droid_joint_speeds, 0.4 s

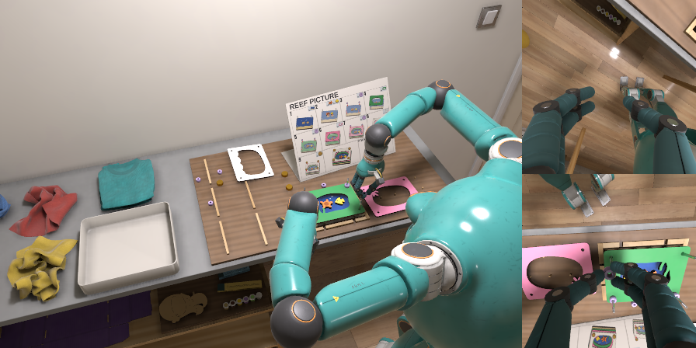R joints 92 51 -71 122 91 -87 30, 360 -71 130, 0 4 -100, 49 87 4, 7, tips 0 -14 145, 12 10 146, -12 10 146. L joints 82 102 -62 137 -75 83 -33, 306 308 185, 0 0 -100, 0 -100 0, 38, tips 0 28 145, 12 -27 147, -12 -27 147. Torso joints 470. Base. Camera -108 813 1174, 52 -48 -71, -70 -72 -4

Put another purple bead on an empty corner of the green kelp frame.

[-0.02, -0.01, -0.02, 0.01, -0.07, 0.03, 0.02, 1.00, 0.000, 0.000, 0.000, 0.000, 0.000, 0.000, 0.000, 0.000, 0.000, 0.00, 0.00, 0.00, 0.00, 0.00, 0.00, 0.00, 0.69, 0.000, 0.000, 0.000, 0.000, 0.000, 0.000, 0.000, 0.000, 0.000, 0.000, 0.000, 0.000, 0.000]
